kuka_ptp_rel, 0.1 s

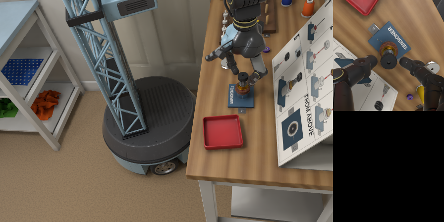R joints 32 39 -41 108 35 46 155, 340 -566 101, 0 0 -100, -39 92 0, 41, tips 0 -33 175, 30 122 159, 0 31 178, -30 122 159. Torso joints 523. Camera 74 -1185 767, 1 65 -76, 96 -22 -17

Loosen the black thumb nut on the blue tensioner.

PTP_REL {A1 0.11, A2 -0.04, A3 0.12, A4 0.07, A5 -0.10, A6 -0.07, A7 -0.46}
GRIP(37.6)
SET_thumb({thumb_x 0.0, thumb_y 2.9, thumb_z -0.1})
SET_middle({middle_x 0.0, middle_y -3.3, middle_z -0.1})
